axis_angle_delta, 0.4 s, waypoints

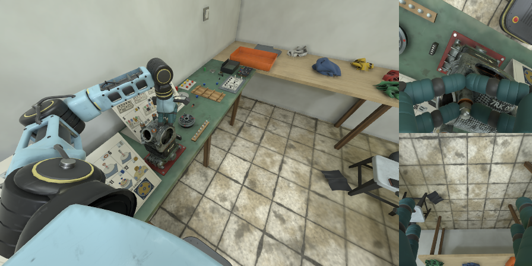R 419 -340 1137, 34 0 -94, 0 100 0, 112, tips 19 -66 131, 19 66 131, -19 66 131, -19 -66 131. L 440 384 1021, 0 0 -100, -89 -45 0, 0, tips 19 7 108, 19 -7 108, -19 -13 109, -19 13 109. Base. Head 31 49. Camera 120 41 1465, 56 34 -75, 52 -85 0

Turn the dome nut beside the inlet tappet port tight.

right position: 0.0 0.0 0.0; thumb: 0.0 0.0 0.0; index: 0.0 0.0 0.0; middle: 0.0 0.0 0.0; ring: 0.0 0.0 0.0
left position: -0.4 -0.2 0.1; rotation: 0.00 0.01 -1.00 13.2; thumb: 0.0 -0.6 -0.5; index: 0.0 0.9 -0.8; middle: 0.0 1.2 -0.9; ring: 0.0 -1.2 -0.9
base: 0.0 0.0 0.0
